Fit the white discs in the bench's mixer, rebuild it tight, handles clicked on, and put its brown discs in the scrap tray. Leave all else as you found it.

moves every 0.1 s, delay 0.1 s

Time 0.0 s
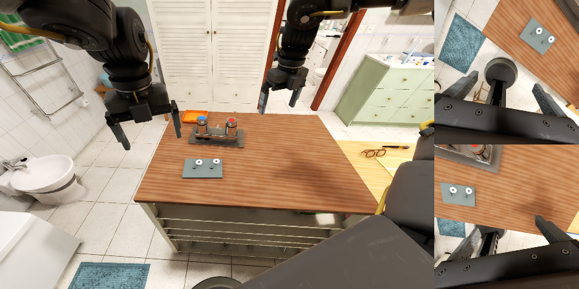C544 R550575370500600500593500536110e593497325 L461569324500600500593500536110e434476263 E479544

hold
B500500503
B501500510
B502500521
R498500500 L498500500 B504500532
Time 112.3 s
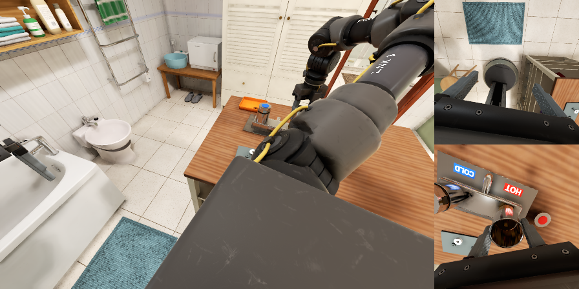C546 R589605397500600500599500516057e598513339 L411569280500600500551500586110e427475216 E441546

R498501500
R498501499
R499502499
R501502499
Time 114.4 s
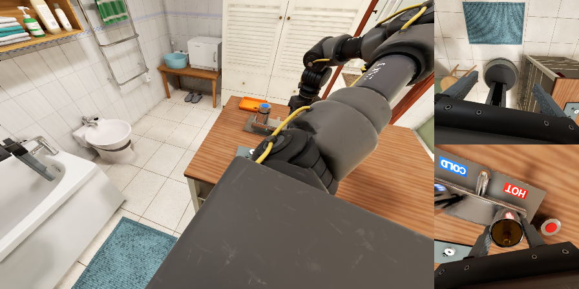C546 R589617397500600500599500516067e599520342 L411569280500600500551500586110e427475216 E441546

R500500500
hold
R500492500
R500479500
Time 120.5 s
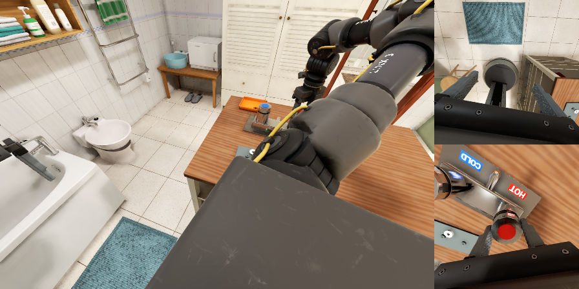C546 R589608397500600500594500535055e598514340 L411569280500600500551500586110e427475216 E441546

R500512500
R500511500
R500511500
R500507500
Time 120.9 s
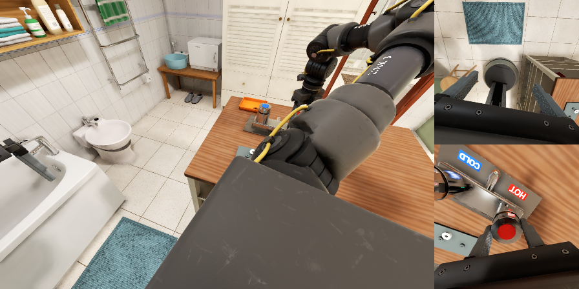C546 R589608398500600501594499535055e599515341 L411569280500600500551500586110e427475217 E441546

R500503500
R500500500
R500498500
R500497500
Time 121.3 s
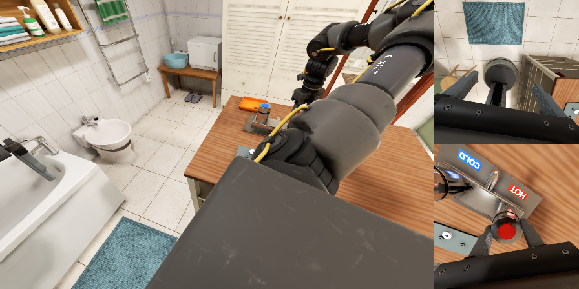C546 R589608397500600500594500535055e598514340 L411568280500600500551500586110e427475216 E441546

hold
hold
R500499499
hold
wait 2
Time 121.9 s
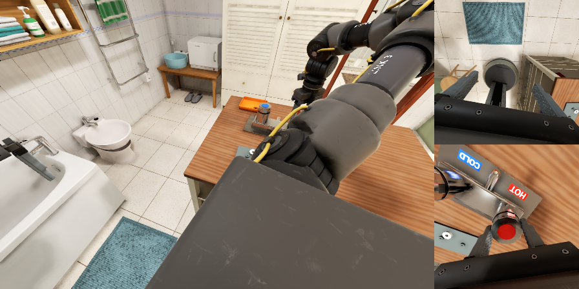C546 R589608397500600500594500535055e598514340 L411568280500600500551500586110e427475216 E441546

R500499500500500500521
hold
hold
hold
hold
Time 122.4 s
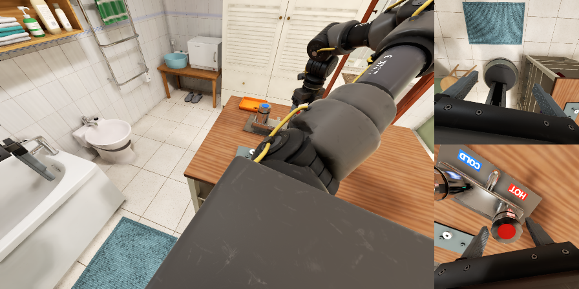C546 R589608397500600500594500535076e598514340 L411569280500600500551500586110e427475216 E441546

R499492499
R499482499
R496477501
R490480504
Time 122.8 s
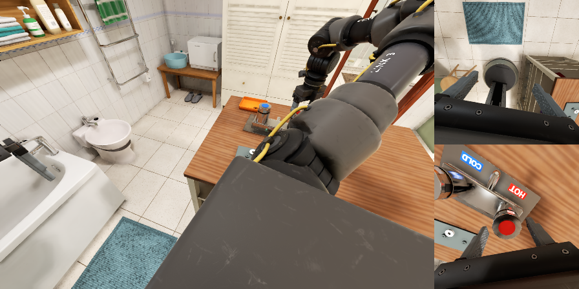C546 R588603397500600500594500535076e597511339 L411569280500600500551500586110e427475216 E441546

R478485510
R466489517
R457493521
R453495522
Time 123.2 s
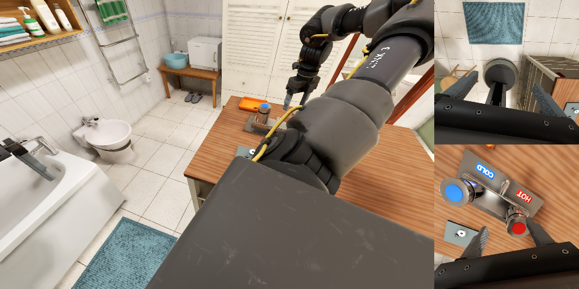C546 R577598403500600500593500535076e591510345 L411568280500600500551500586110e427475216 E441546

R453497521
R453499521e471499526
R460505518e472499523
R471510514e479503518
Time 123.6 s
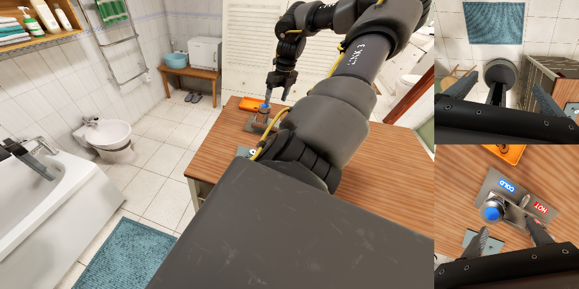C546 R559598411500600500594500535076e580510355 L411569280500600500551500586110e427475216 E441546

R484510508
R494505503
hold
hold
